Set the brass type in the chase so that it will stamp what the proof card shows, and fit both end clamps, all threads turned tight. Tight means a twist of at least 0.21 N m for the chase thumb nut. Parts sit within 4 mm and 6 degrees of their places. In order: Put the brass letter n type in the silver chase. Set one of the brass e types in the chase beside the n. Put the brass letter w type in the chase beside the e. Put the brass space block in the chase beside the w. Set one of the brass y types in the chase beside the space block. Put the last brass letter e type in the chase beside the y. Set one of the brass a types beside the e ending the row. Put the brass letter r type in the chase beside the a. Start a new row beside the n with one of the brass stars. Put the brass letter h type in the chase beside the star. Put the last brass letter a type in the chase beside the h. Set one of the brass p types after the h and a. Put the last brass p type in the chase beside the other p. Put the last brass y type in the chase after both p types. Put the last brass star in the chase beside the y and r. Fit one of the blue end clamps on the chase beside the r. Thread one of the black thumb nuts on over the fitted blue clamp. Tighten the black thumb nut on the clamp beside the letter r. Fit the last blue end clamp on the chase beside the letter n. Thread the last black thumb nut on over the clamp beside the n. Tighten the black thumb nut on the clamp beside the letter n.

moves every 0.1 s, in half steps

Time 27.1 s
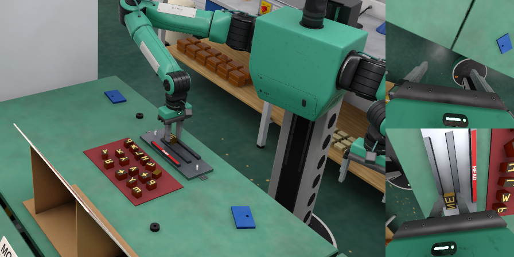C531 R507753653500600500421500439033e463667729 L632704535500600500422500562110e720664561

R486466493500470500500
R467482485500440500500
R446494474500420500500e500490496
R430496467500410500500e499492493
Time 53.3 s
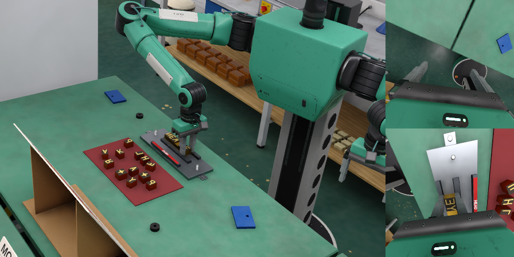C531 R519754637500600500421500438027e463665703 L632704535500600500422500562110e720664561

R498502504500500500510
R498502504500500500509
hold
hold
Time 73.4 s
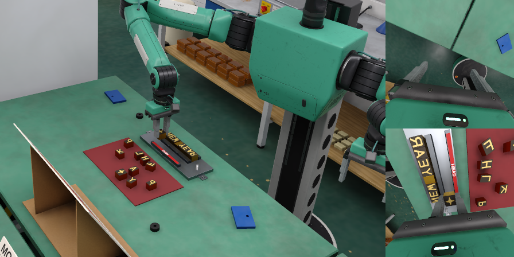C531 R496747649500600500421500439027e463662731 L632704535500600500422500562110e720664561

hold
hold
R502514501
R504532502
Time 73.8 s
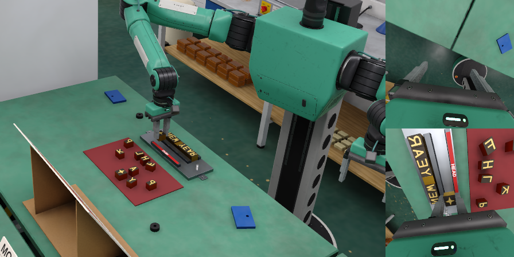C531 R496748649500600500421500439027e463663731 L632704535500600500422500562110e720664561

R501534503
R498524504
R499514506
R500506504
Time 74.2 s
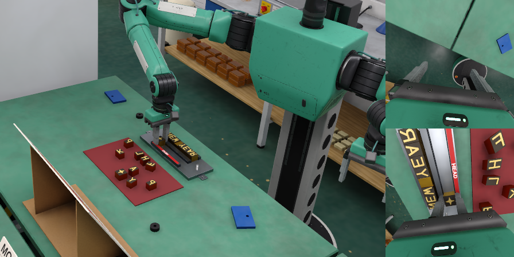C531 R496754650500600500421500439027e463665730 L632704535500600500422500562110e720664561

R498504504
R498504504500500500510
R498504504500500500509
hold
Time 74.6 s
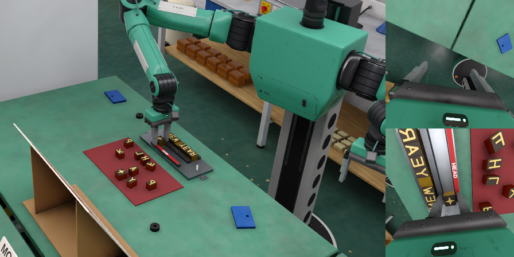C531 R496754650500600500421500439036e463665730 L632704535500600500422500562110e720664561

hold
R501500503
R501482503
R498464499
R493466481e500480487
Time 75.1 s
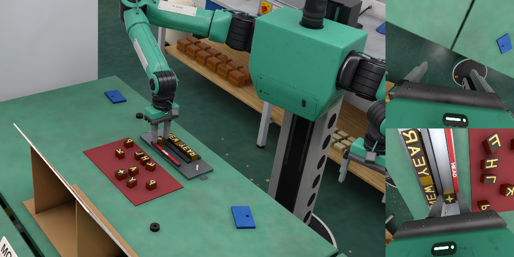C531 R496751649500600500421500439036e463664731 L632704535500600500422500562110e720664561

R486480460500502500500e497482459
R475492431e496488429
R468498414500502500500
R469502412500504500500
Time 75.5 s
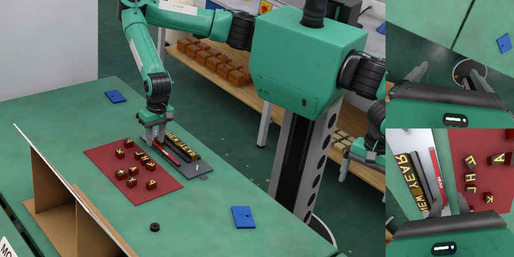C531 R491748636500600500420500440036e462661719 L632704535500600500422500562110e720664561

R472504423
R479506441
R487508463497502501500
R493506481
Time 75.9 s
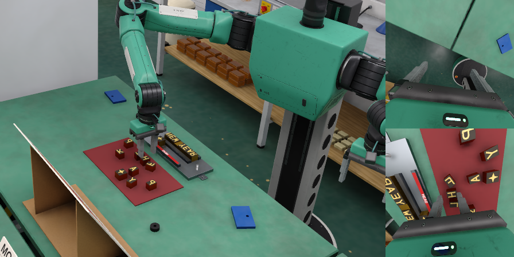C531 R486750622500600500419500442036e463663707 L632704535500600500422500562110e721664561

R497504496
R501502503500500500500
R501502503
hold
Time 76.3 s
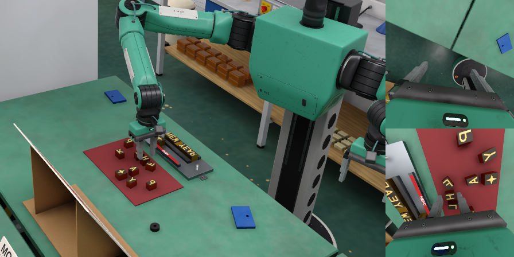C531 R486751621500600500419500442036e463663706 L632704535500600500422500562110e721664561

hold
hold
R501514503e502500492
R502528501
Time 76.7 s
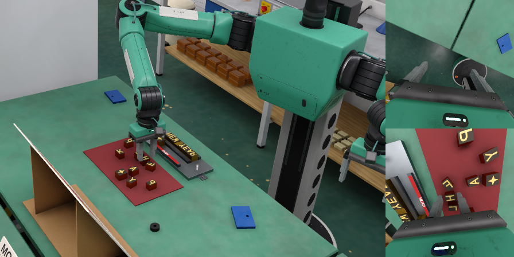C531 R486753621500600500419500442036e463663705 L632704535500600500422500562110e721664561

R500526500
R499514502500500500464
hold
hold
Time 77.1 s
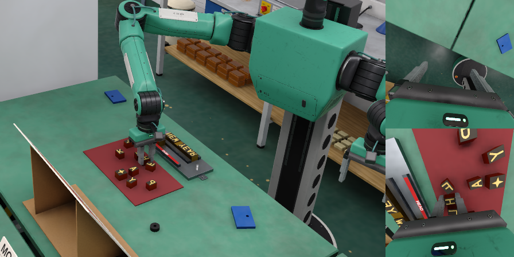C531 R486756621500600500419500442027e463665704 L632704535500600500422500562110e720664561

hold
R499494502
R499472502
R503446504
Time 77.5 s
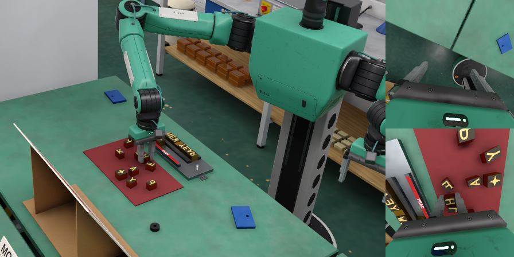C531 R486752621500600500419500442027e463664705 L632704535500600500422500562110e720664561

R512446517
R525458536
R536476559500498500500
R544488574500496500500e498494550
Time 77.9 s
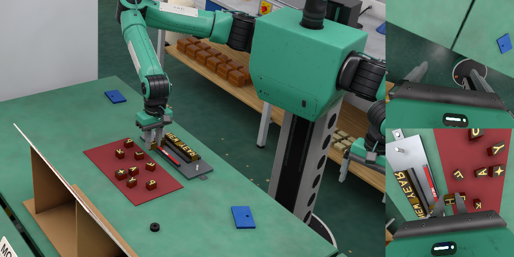C531 R492745630500600500419500441027e463660712 L632704535500600500422500562110e720664561

R546496575500496500500e499496548
R542498566e501500540
R531504550501498498500
R521508534
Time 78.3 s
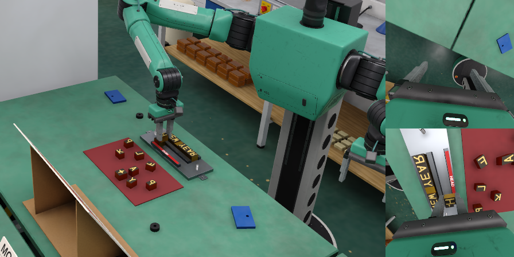C531 R500745643500600500420500440027e463660723 L632704535500600500422500562110e721664561

R511508519500498500500
R504504506
R502502501
hold
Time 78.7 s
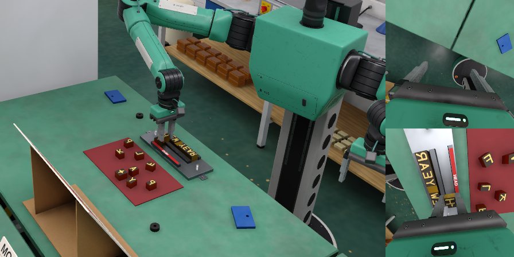C531 R501747644500600500421500439027e463661724 L632704535500600500422500562110e720664561

hold
R499498502
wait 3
R501516503
R501532503
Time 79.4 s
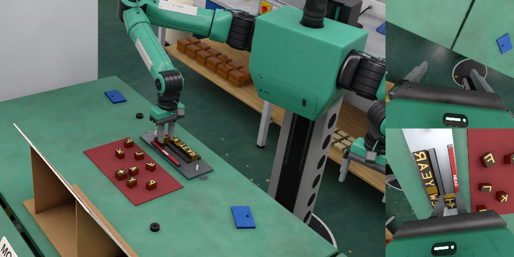C531 R501749644500600500421500439027e463662723 L632704535500600500422500562110e720664561

R498532504
R498522504
R499514506
R499508506
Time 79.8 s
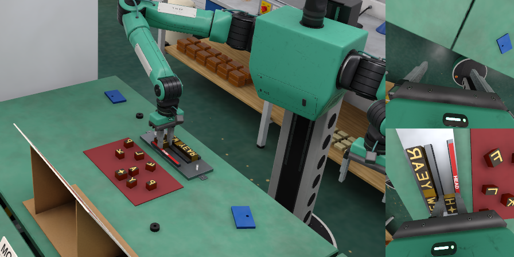C531 R500754645500600500421500439027e462665723 L632704535500600500422500562110e720664561

R498502504
R498504504500500500510
R498504504500500500507
hold
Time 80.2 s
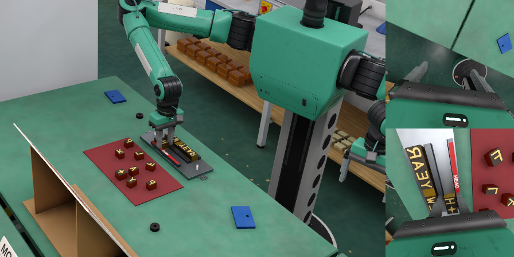C531 R500754645500600500421500439034e462665723 L632704535500600500422500562110e720664561

hold
R499500502
R499482502
R498464499500504500500e503480504
R489466481500528500500e502480486
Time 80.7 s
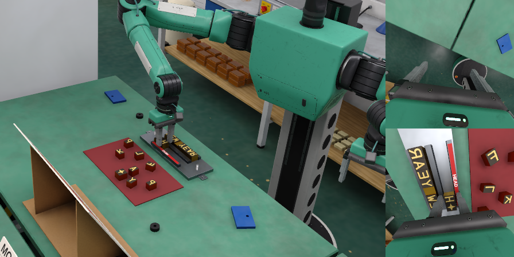C531 R500751645500600500420500440034e463663724 L632704535500600500422500562110e720664561

R478482458500554500494e499490469
R461492433501574498500e500496445
R450498414501584498500e501500428
R445498405500588500500e504500422
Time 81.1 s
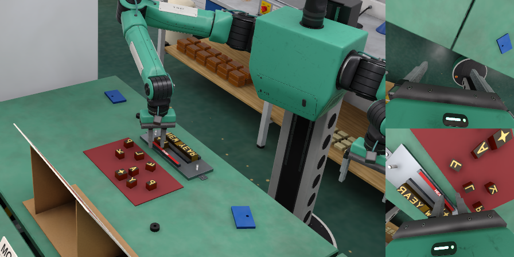C531 R493748633501600500402501479028e463661713 L632704535500600500422500562110e720664561

R444500407499588502500
R448500413499588502500
R456504424500584500500
R466508442500572500500
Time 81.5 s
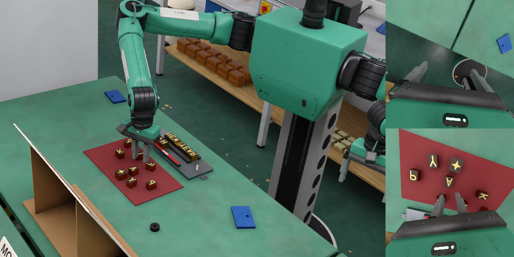C531 R481749612501600500414500550028e464663698 L632704535500600500422500562110e720664561

R476510462499554502500e509504458
R488508483499528502500
R496504498
R501502503
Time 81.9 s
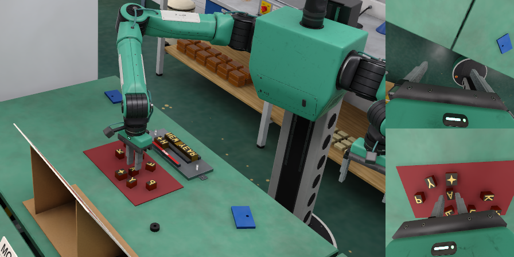C531 R478751606500600500429500570028e465663693 L632704535500600500422500562110e721664561

R501500503500500500500
hold
hold
hold
R499514502
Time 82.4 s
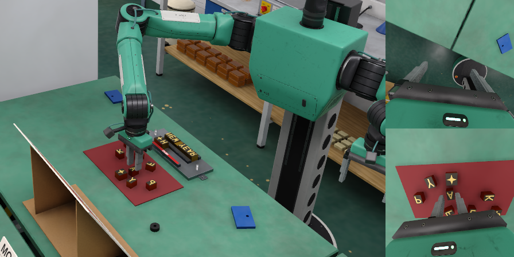C531 R478751606500600500429500571028e465663693 L632704535500600500422500562110e721664561

R496528503
R496526503
R499516502497500501472
hold
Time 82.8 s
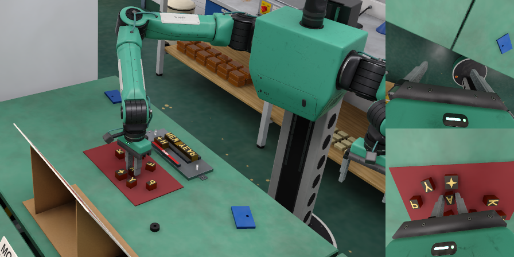C531 R477756606500600500429500570028e465666692 L632704535500600500422500562110e721664561

R501500503500500500500
hold
R499492502
R499470502
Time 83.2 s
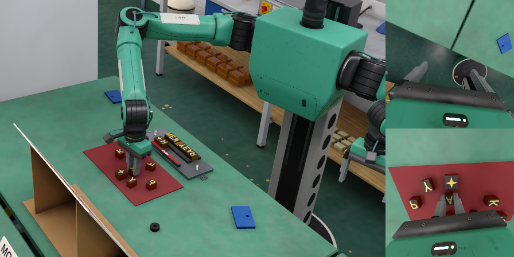C531 R477756606500600500429500570019e465666692 L632704535500600500422500562110e721664561

R503446504500496500500
R510444511500466500500
R517458521500432500500
R526476534500410500500e496492522
